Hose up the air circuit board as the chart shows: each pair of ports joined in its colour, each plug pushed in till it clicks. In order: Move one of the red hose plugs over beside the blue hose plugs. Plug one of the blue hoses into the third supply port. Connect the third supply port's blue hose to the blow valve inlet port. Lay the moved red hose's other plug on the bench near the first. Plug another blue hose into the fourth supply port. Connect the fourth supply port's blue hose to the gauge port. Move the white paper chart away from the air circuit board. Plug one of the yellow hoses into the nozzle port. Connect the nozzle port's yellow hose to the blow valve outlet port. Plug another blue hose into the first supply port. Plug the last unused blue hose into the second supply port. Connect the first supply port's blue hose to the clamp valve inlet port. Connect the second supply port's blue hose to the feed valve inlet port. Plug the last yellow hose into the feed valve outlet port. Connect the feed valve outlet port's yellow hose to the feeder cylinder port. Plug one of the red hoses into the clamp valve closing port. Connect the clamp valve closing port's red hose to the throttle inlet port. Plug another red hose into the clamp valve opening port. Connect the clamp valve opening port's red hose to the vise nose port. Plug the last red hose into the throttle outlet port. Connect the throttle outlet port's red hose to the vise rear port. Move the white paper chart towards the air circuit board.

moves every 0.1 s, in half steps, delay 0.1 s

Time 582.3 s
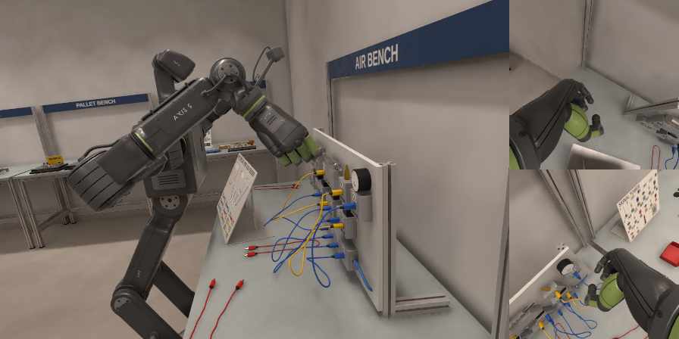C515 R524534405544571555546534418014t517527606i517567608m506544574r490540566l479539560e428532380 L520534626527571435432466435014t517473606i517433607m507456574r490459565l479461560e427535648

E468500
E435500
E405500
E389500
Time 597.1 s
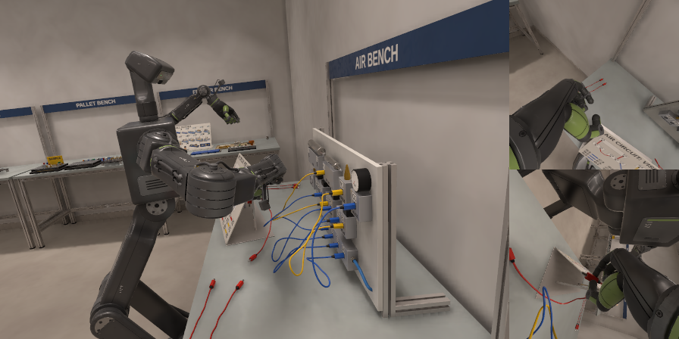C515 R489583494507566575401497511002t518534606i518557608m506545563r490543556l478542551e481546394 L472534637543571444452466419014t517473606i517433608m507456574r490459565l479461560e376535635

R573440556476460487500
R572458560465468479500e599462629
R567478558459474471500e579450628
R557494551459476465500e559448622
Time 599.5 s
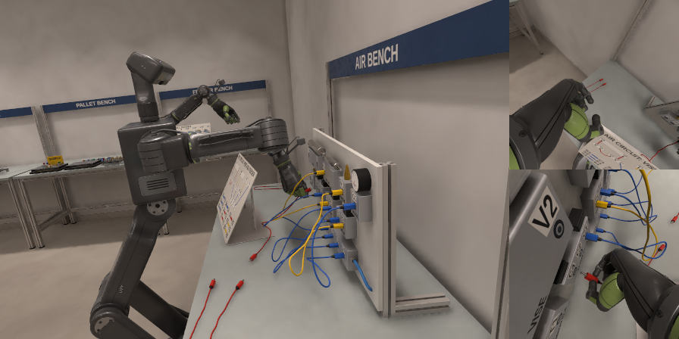C515 R540601527551577538497545411003t518534606i518558608m506545564r490542556l478542551e509532463 L472535638543571444452466419014t517473606i517433608m507456574r490459565l479461560e376535635

hold
hold
R506502498
R512506500
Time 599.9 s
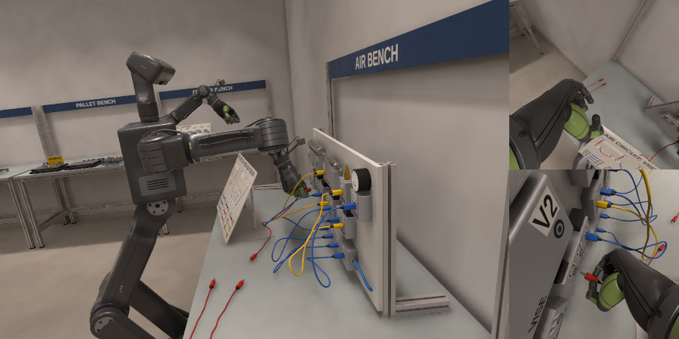C515 R541601527551577538497546411002t518534606i518558608m506544565r490542558l479541553e509532463 L472535638543571444452466419014t517473606i517433608m507456574r490459565l479461560e376535635

R512504500
R508500498
R506498496
R504498496
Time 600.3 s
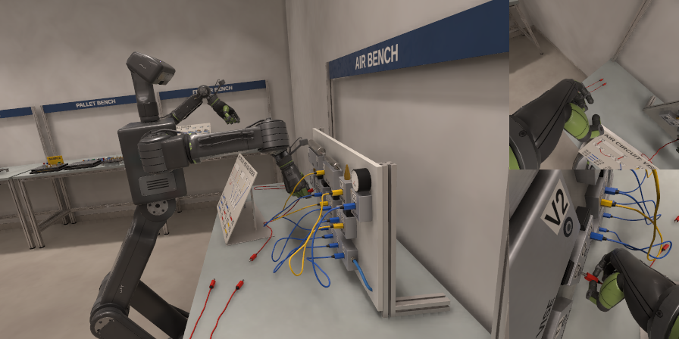C515 R543602528551577538497545411002t518534606i518558608m506544565r490542558l479541553e508533463 L472535638543571444452466419014t517473606i517433608m507456574r490459565l479461560e376535635

R506498496
R506496498
R504496498
R500494496m500500501
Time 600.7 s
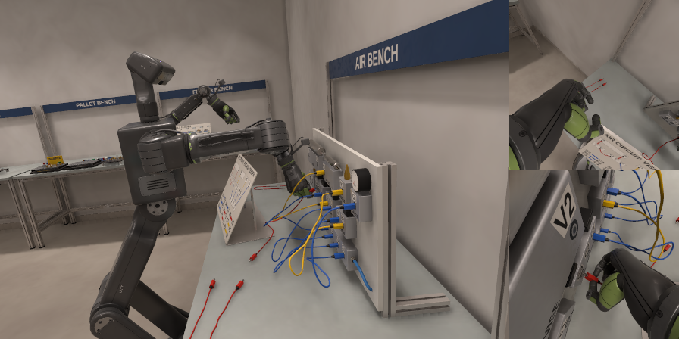C515 R545602528551578538497545411002t518534606i518558609m506544565r490542558l479541553e508533464 L472535638543571444452466419014t517473606i517433608m507456574r490459565l479461560e376535635

R498494494
R496492494
R496490494r500499501
R496488494t501501499
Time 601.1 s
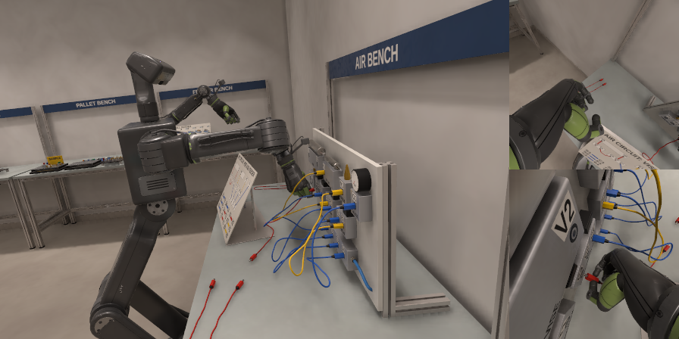C515 R544601527551577538497546411002t517534606i518558609m506544566r490542558l479541553e509533463 L472535638543571444452466419014t517473606i517433608m507456574r490459565l479461560e376535635

R498488494
R500488492
R500488492i501496498
R500488492t501502498r499501499
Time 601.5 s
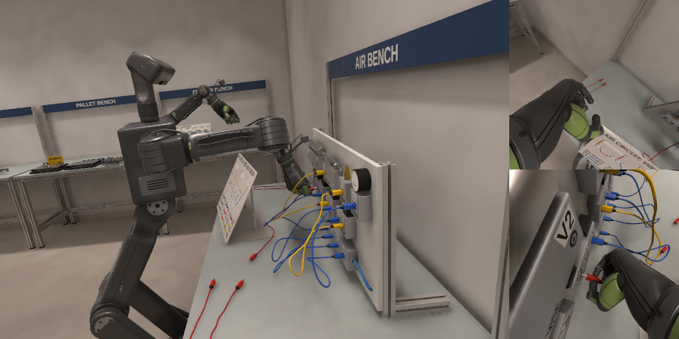C515 R544599526551577538497546411002t518534606i518558609m506544566r490541559l479541553e509531462 L472535638543571444452466419014t517473606i517433608m507456574r490459565l479461560e376535635

Rt501503498i501495497m500501499r499501498l500501499
R500496496t501501498i501497498
Rt501501499
Rr500500501l500500501
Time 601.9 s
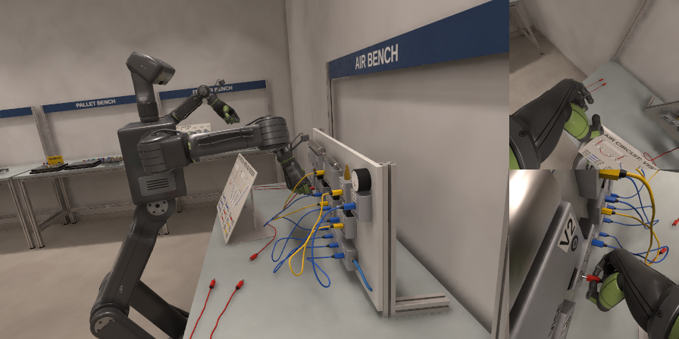C515 R544598526551577538497545411003t518534606i519558608m506545565r490542557l478542552e509531461 L472535638543571444452466419014t517473606i517433608m507456574r490459565l479461560e376535635

Rm500499501r500500501
Rt500503498i500495498
Rt501506496i501492496
Rt501509495i502490494m500500499r500500499l501500499
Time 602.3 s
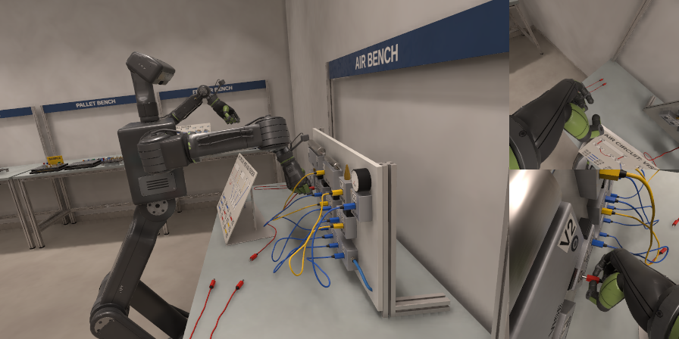C515 R544598526551577538497546411002t518534606i518558608m506544566r490542558l478541553e509531461 L472535638543571444452466419014t517473606i517433608m507456574r490459565l479461560e376535635

R504498498m500501498r500500498
R510496498t501510495i502488494r500501498l500500498
R514496500t502511494i502487493m500501498
R516496500t503514493i502485492
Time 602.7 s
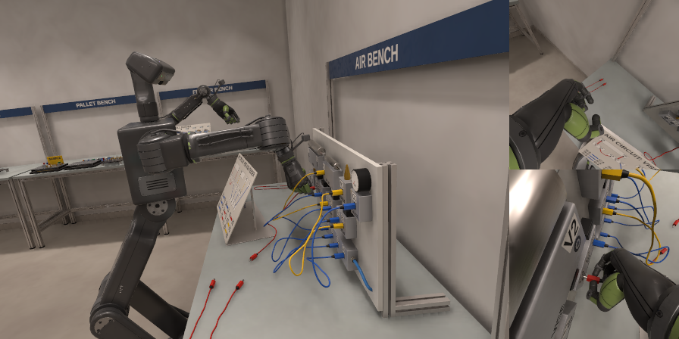C515 R545598526551578538497545411003t517534606i519558608m506545564r490543557l478541551e509531462 L472534638543571444452466419014t517473606i517433608m507456574r490459565l479461560e376535635

R516498498t503516491i503483490r500500499
R518496498t504518489i503481488
Rt504520487i504480486
R512498498t505522485i505478485
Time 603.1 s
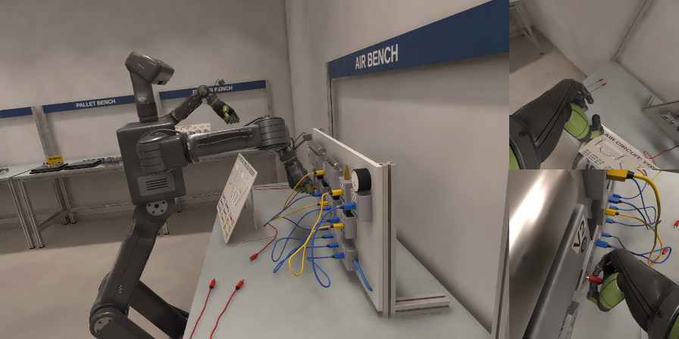C515 R547598526550578538497545411003t517534606i518558608m506545563r490543556l478541551e509531462 L472534638543571444452466419014t517473606i517433608m507456574r490459565l479461560e376535635

hold
hold
hold
hold
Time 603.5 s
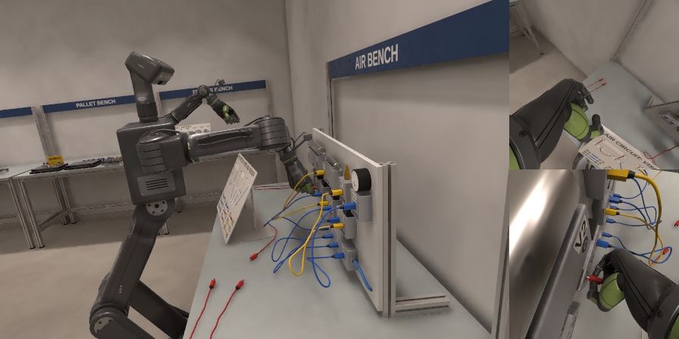C515 R547598526550578538497546411002t517535606i518558608m506545563r490543556l478541551e509531462 L472534638543571444452466419014t517473606i517433608m507456574r490459565l479461560e376535635

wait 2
R506498496
R504498494
R506498492
R508496492
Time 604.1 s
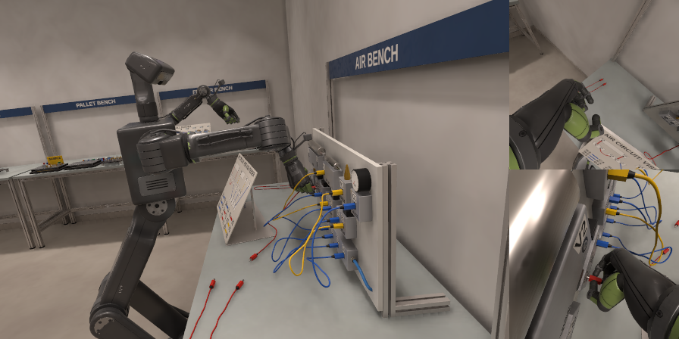C515 R547598526550577538497546411002t517535606i518558609m506545563r490543556l478541551e509531462 L472535638543571444452466419014t517473606i517433608m507456574r490459565l479461560e376535635

R512496492
R514498492
R516498494
R518498494
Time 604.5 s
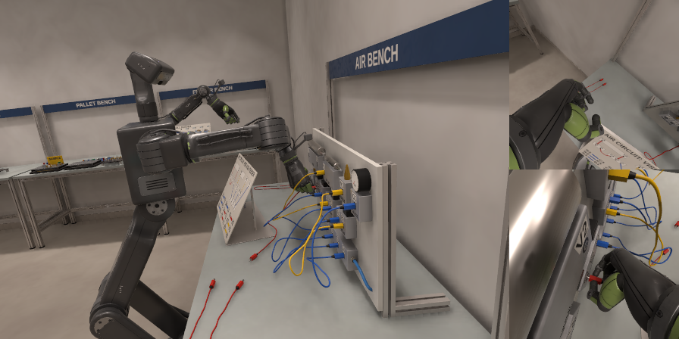C515 R547598526550578538497546411002t517535606i518558609m506545563r490543556l478541551e509531462 L471534638543571444452466419014t517473606i517433608m507456574r490459565l479461560e376535635

hold
hold
hold
R510498492
R504498490
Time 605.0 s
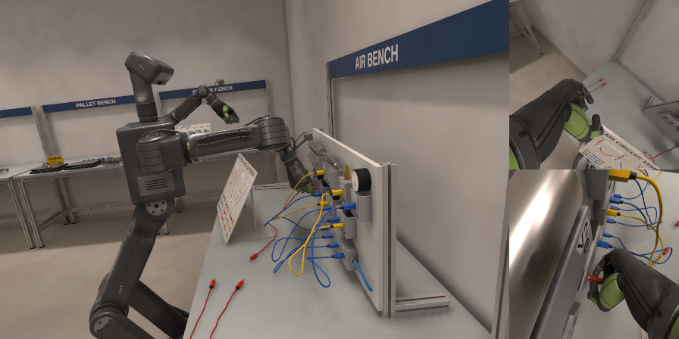C515 R547598526550578538497546411002t516535606i518558609m506545563r490543556l478541551e509531462 L471534638543571444452466419014t517473606i517433608m507456574r490459565l479461560e376535635

R506498490
R508498490
R512498490
R514498490
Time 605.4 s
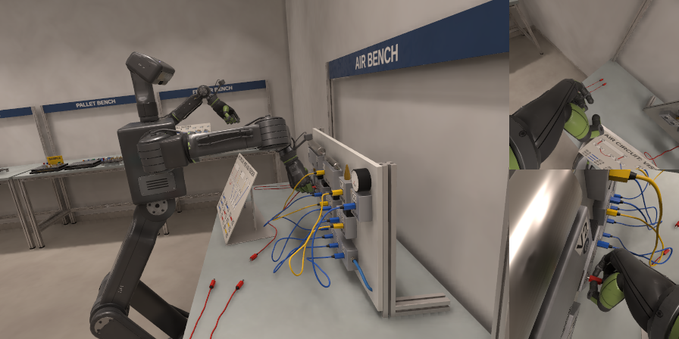C515 R547598526550578538497546411002t516535607i518557609m506545563r490543556l478541551e509531461 L472535638543571444452466419014t517473606i517433608m507456574r490459565l479461560e376535635

R516498490t506522484
R518498490
hold
hold
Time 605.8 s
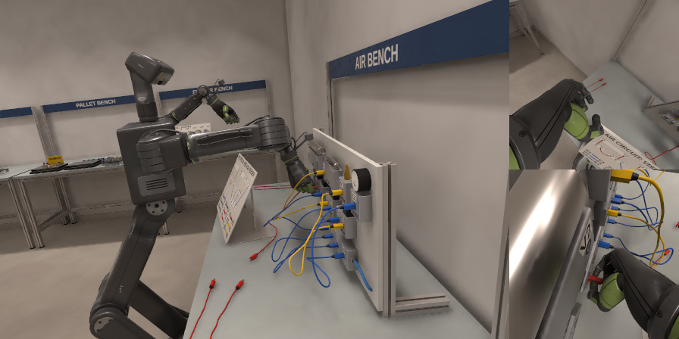C515 R548598526550578538497546411002t516535607i518557609m506545563r490543556l478541551e509531461 L472535638543571444452466419014t517473606i517433608m507456574r490459565l479461560e376535635

hold
hold
hold
hold
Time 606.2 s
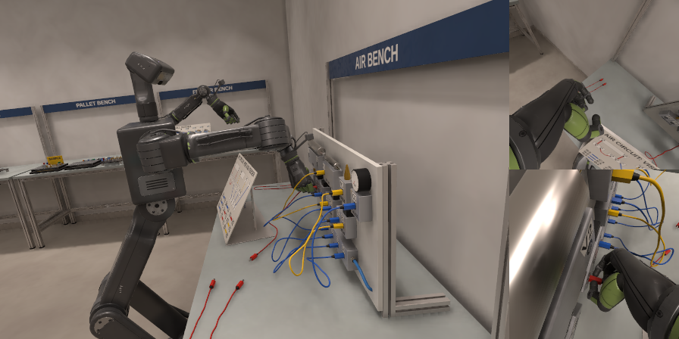C515 R548598526550578538497546411002t516535607i518557609m506545563r490543556l478541551e509531461 L472534638543571444452466419014t517473606i517433608m507456574r490459565l479461560e376535635

hold
R508498492t504512493i502488494
R502498494t500501500i500499500
R486500498t500498500i500502500
R470502499t500496500i499504500
R460502501t500492500i499509499m500499503r500499502l500500501
R462500499m500499506r500497503l501497503
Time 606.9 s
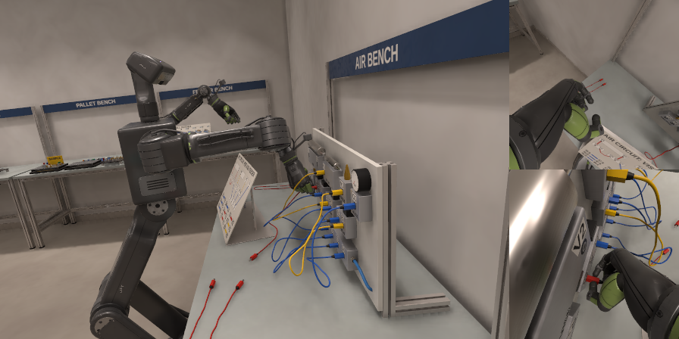C515 R545598526551577538497546411007t516531607i518560609m506545563r490543556l478541551e509531461 L473535637543571444452466419014t517473606i517433608m507456574r490459565l479461560e376535635

R476498499t501497499i500504499r500498506l501498505
R490498498t501502499m500500506r500499504l501499503
Rm500500505r500500503l501500502
Ri500499500m500499505r500500502l500500502
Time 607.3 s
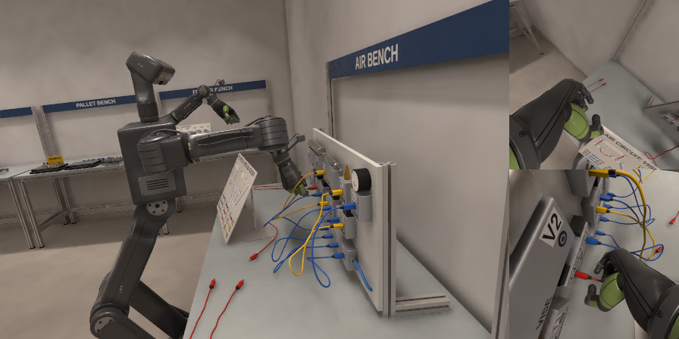C515 R540598526551577538497546411013t517527606i518566608m506544570r490541561l478539555e509531461 L472534638543571444452466419014t517473606i517433607m507456574r490459565l479461560e376535635

Rt500504500i500495500r500500505l500500504
Rt500504500
R498498498i500495500
Rt500502500i501495500
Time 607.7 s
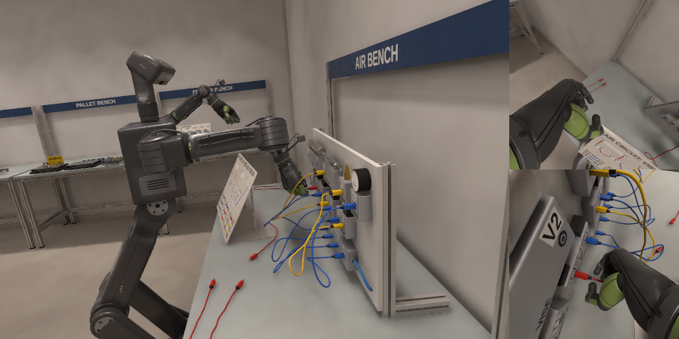C515 R540598526551577538497546411006t517531606i518562608m506543574r490540566l478539559e509531461 L472535638543571444452466419014t517473606i517433608m507456574r490459565l479461560e376535635

Rt500502500
Rt500502500
Rt500503500
Rt500503500i500499500
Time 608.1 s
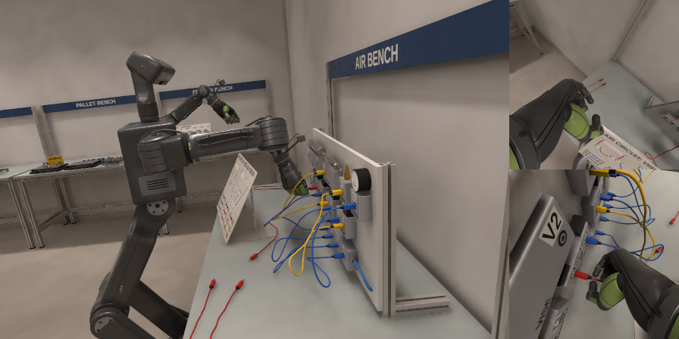C515 R540598526551577538497546411001t517534606i519558608m506543574r490541566l478539559e509531461 L472535638543571444452466419014t517473606i517433608m507456574r490459565l479461560e376535635

Rt500500499i500497499r500500499
Rt501505497i501493496m500500498r500500498l501500498
R500498498t500501499i500498499m500501500r500500499l501500500
R506498498t501506498i501495498m500500498r500500498l501500499
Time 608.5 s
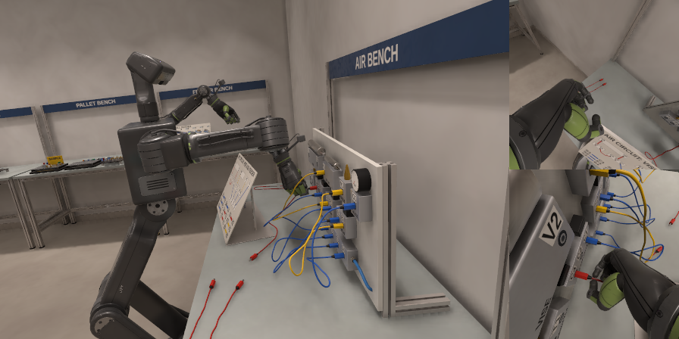C515 R540598526551577538497546411000t518537605i519554606m506543573r490541565l479539558e509531461 L472535638543571444452466419014t517473606i517433607m507456574r490459565l479461560e376535635

R512498498t500500502i499503502m500500502r500500501l500500501
R516498496i499504502l500500501
R518498496t500499502e500496506
R514500496e500496508
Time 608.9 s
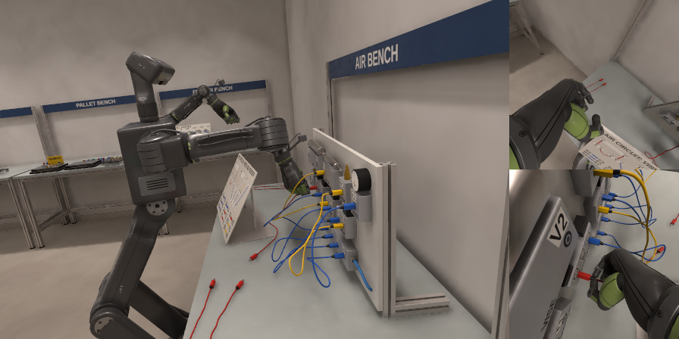C515 R542598526550578538497545411000t517538606i519556608m506543574r490540566l479539559e509531462 L472534638543571444452466419014t517473606i517433608m507456574r490459565l479461560e376534635

R516498496i500502501
hold
R514498496t502498501
R502498496
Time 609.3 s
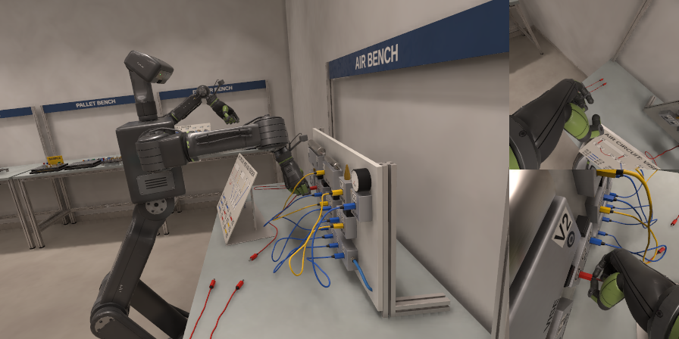C515 R543598527550578538497545411000t516538606i519557607m506543574r490541566l479539559e509531462 L471534638543571444452466419014t517473606i517433608m507456574r490459565l479461560e375534635

R492498496t502498502
R490500496
R492498498i500499500
Rt501500500
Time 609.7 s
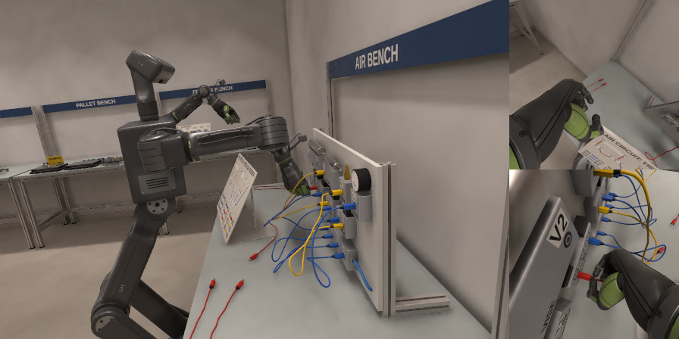C515 R542598526551577538497546411000t518536607i519558609m506543574r490541566l479539559e509531461 L473535638543571444452466419014t517473606i517433608m507456574r490459565l479461560e376534635

hold
Rt500501499
Rt499501499
R492490494500502502500t499490500i499511499
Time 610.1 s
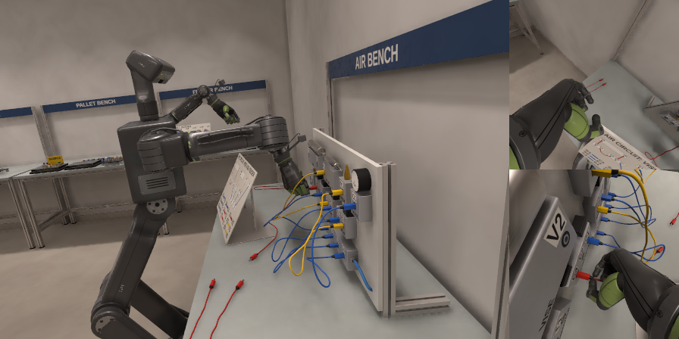C515 R541598526551577538497546411000t519536607i519557608m506543574r490541566l479539559e509530461 L472535638543571444452466419014t517473606i517433607m507456574r490459565l479461560e375534635

R480472487500506506500
R469448477502510514500t499490501
R459426469503514528500t499496499i499503500
R453416463507518538500
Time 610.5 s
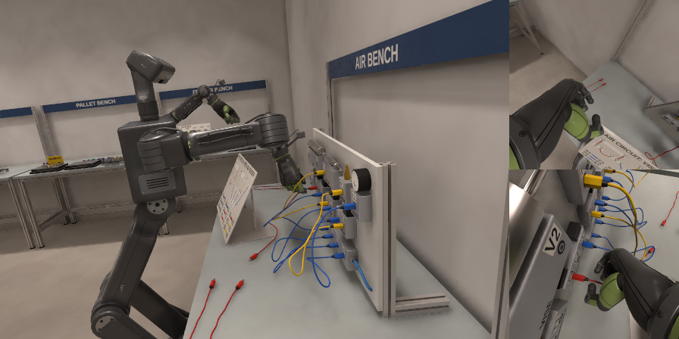C515 R536591523547581536489546412014t517526607i518568607m506543574r490541566l479539559e509526457 L472535638543571444452466419014t517473606i517433608m507456574r490459565l479461560e375534635

R451416459509522544500t500500499
R451424457509526546500e495476460
R453436459511528546500e495484460
R451450459513530546500e495498454
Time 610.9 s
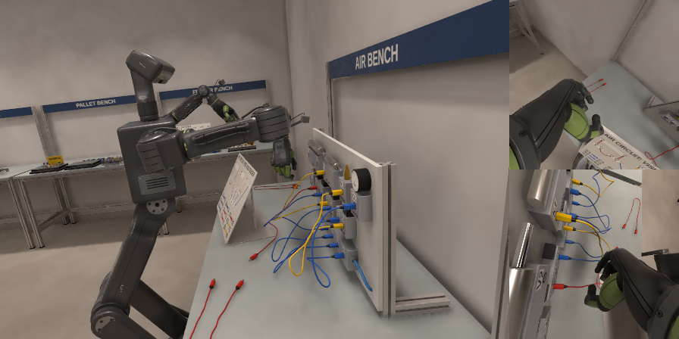C515 R525575515525590535460543419015t517526606i517568608m506543574r490541566l479539559e508521447 L472535637543571444452466419014t517473606i517433608m507456574r490459565l479461560e376535635

R451460457513534544500
R449474455513538540500
R447486455515540536500
R445500455515542534500
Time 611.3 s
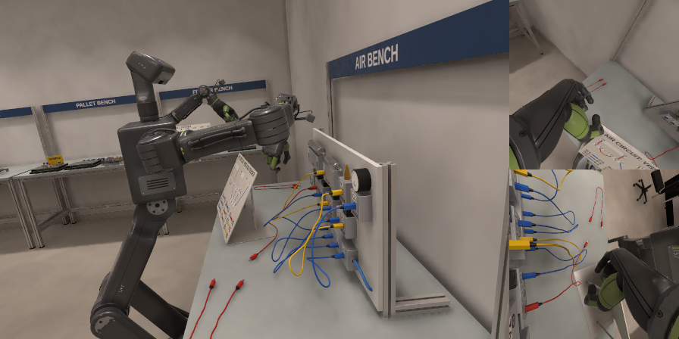C515 R514568507508591540429533438015t517526606i517568608m506543574r490541566l479539559e506524433 L472535638543571444452466419014t517473606i517433608m507456574r490459565l479461560e376535635

R445512455515546530500e474526415
R443526455513548524500
R443542455511550520500
R441558454506552516500
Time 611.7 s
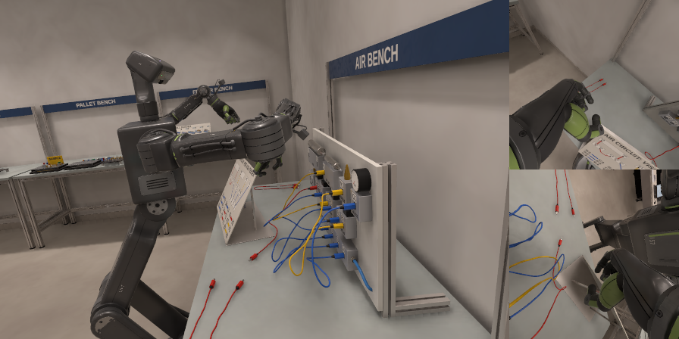C515 R503571498505588548408523468015t517526606i517568608m506543574r490541566l479539559e498531414 L472534638543571444452466419014t517473606i517433608m507456574r490459565l479461560e375535635

R443568459500554514500
R447578463492552512500
R453588467486550512500e461520455
R461592473478548511500
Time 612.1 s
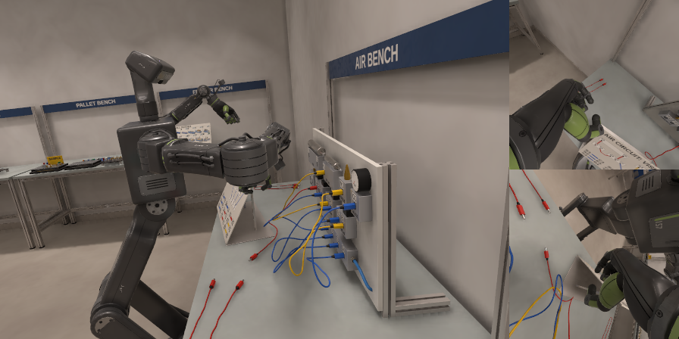C515 R491587489515590541401514506015t517526606i517568608m506543574r490541566l479539559e488537400 L472534637543571444452466419014t517473606i517433608m507456574r490459565l479461560e376535635

R469590477474544515500
R474590483469540519500
R480590487467536523500
R488586492467534525500
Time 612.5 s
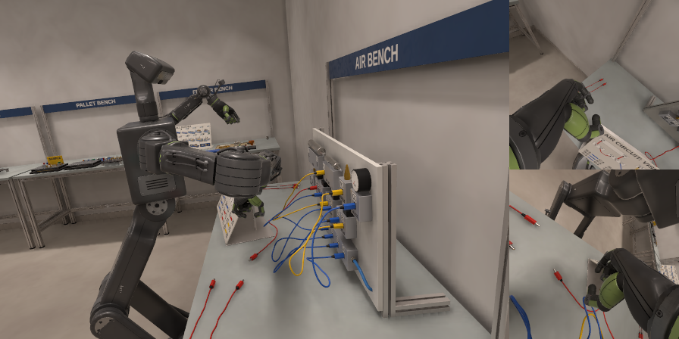C515 R485608485513598517407506535015t517526606i517568608m506543574r490541566l479539559e489543402 L472534638543571444452466419014t517473606i517433608m507456574r490459565l479461560e376535635

R496584494469534529500e525532539
R502574496473530529500e525528541
R506562498479524525500e519530537
R508548500488518518500
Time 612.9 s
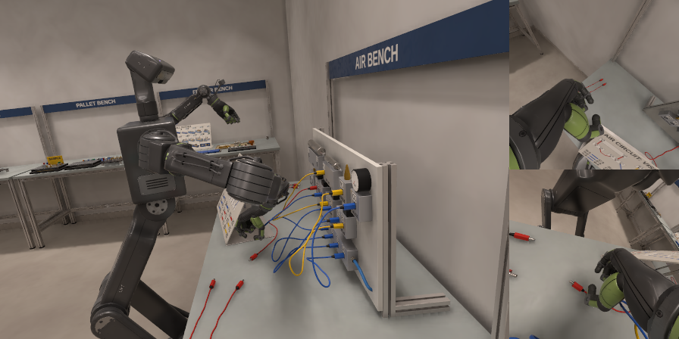C515 R484625483492600494417497556015t517526606i517568608m506543574r490541566l479539559e494550410 L472535638543571444452466419014t517473606i517433608m507456574r490459565l479461560e376534635

R510534500494514510500
R508520498498508504500
R504508498500504502500
R502502498
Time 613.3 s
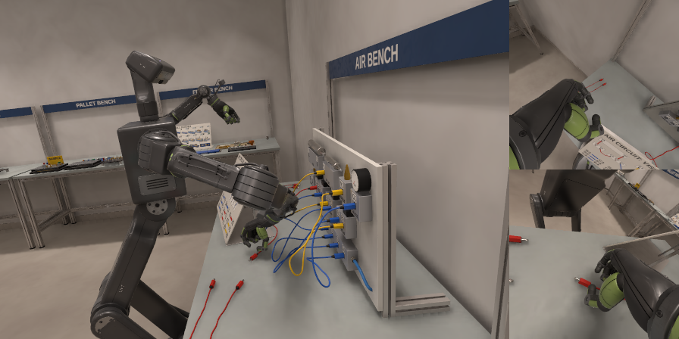C515 R486632483484598490423494563015t517526606i517568608m506543574r490541566l479539559e495553412 L472535638543571444452466419014t517473606i517433608m507456574r490459565l479461560e376534635

hold
hold
hold
R500512500500502498500
R502526502498502496500
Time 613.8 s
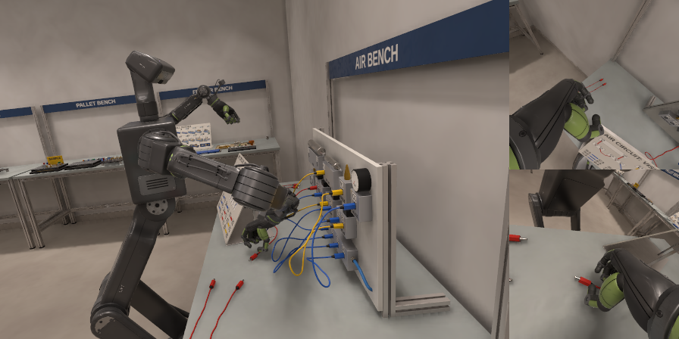C515 R486632483484598491423494564015t517526606i517568608m506543574r490541566l479539559e495554412 L472535638543571444452466419014t517473606i517433608m507456574r490459565l479461560e376534635

R498528496498502494500
R494524488498502494500
R492520488
R494516494
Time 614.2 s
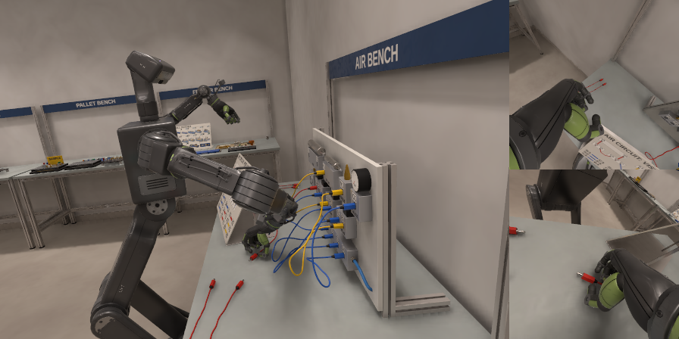C515 R486638482487599489424497565015t517526606i517568608m506543574r490541566l479539559e494556413 L472535638543571444452466419014t517473606i517433608m507456574r490459565l479461560e376534635

R498508496
R498504498
hold
hold
Rt500504501i501495500
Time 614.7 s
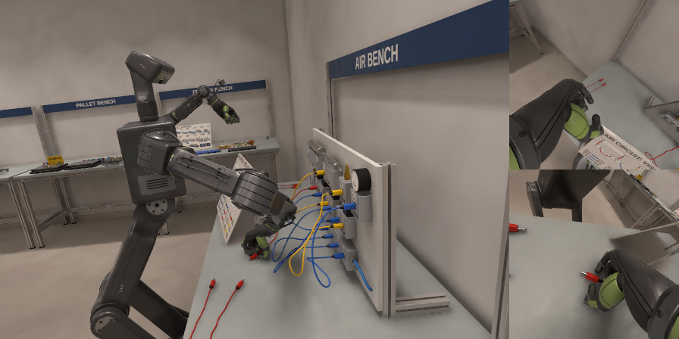C515 R486640482488599489424498565014t518526605i517568608m506543574r490541566l479539559e494556413 L472535638543571444452466419014t517473606i517433608m507456574r490459565l479461560e376534635

hold
Ri501495500
Ri500495500
Ri500495500
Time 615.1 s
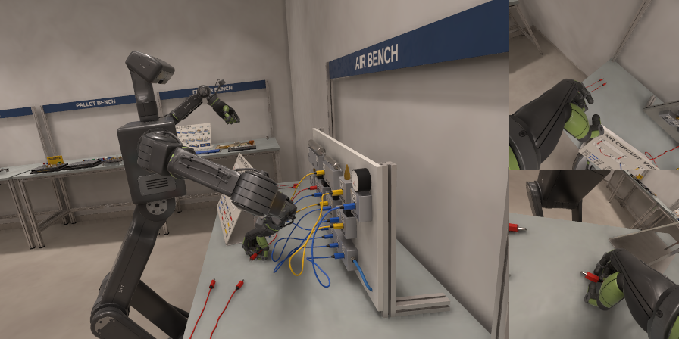C515 R486640482488599489424498565008t518530606i518563608m506543574r490541566l479539559e494556413 L472535638543571444452466419014t517473606i517433608m507456574r490459565l479461560e376534635

Rt499502501i500495500
Rt500503501i501495500
R496498498t500504501i501495500
R496492498t500503499i501497498
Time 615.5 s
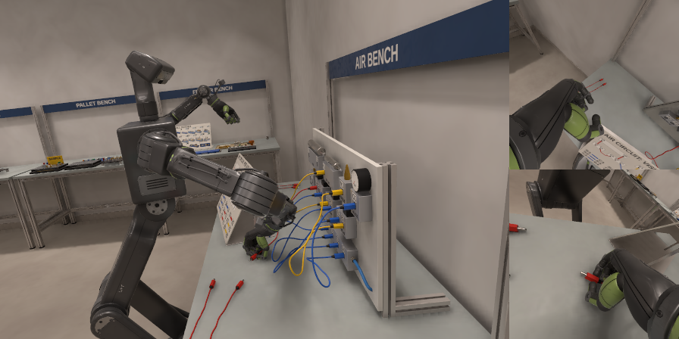C515 R485639482488599489424498565004t518531606i519558608m506543574r490541566l479539559e494556413 L472535638543571444452466419014t517473606i517433608m507456574r490459565l479461560e376534635

R498482496t501512494i502489493m500500497r500500498l500500498
R500474498t502520488i503483487r500500497
R498470498t503521487i504481487m500500497l501500497
R498472498t502518490i503484490m500500497r500500497
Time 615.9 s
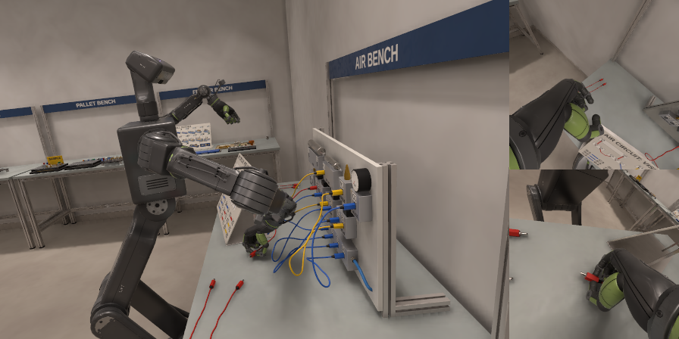C515 R485635482488599489424498565001t518534605i519556606m506543572r490540563l479539557e494554411 L472535638543571444452466419014t517473606i517433608m507456574r490459565l479461560e376534635

R500480498t502513494i502487494m500500497r500500497l501501498
Rt501509496i501490496m500500497l500500498e504490502
Rm500500497r500500497l500500498
Ri502490495m500500497l500500498
